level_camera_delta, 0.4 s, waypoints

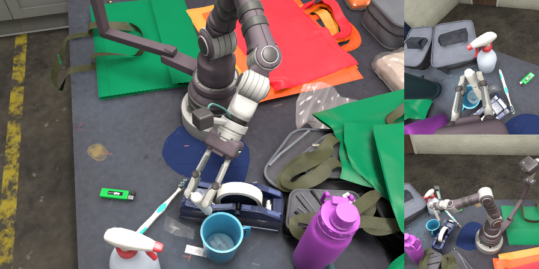R -2 550 295, -43 66 -62, -83 -1 56, 19. Camera 777, 0 80 60, 100 0 0

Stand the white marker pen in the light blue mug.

R526502470486495508481
